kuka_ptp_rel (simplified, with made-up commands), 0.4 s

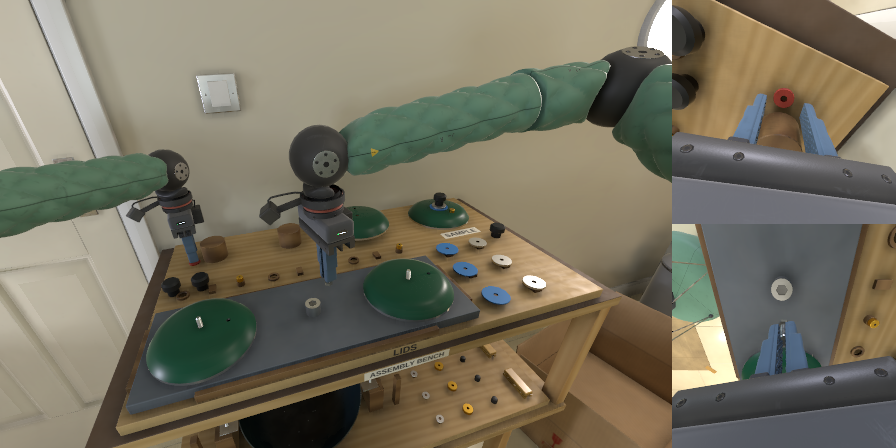R joints 110 22 -99 114 -73 82 -14, 614 90 122, 0 0 -100, 97 22 0, 6. L joints 109 46 -114 85 104 -81 -46, 894 363 52, 0 0 -100, 99 17 0, 41. Torso joints 473. Base. Camera 182 187 455, 85 -23 -47, -28 -96 -4

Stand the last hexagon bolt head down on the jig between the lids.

R: PTP_REL {A1 -1.82, A2 -2.82, A3 -0.53, A4 -1.23, A5 -1.55, A6 -1.14, A7 0.63}
R: GRIP(0.0)
L: PTP_REL {A1 0.06, A2 -0.04, A3 -0.01, A4 0.09, A5 -0.04, A6 -0.03, A7 0.13}
SET_base({forward -0.2, left -0.1, turn_left -0.04})
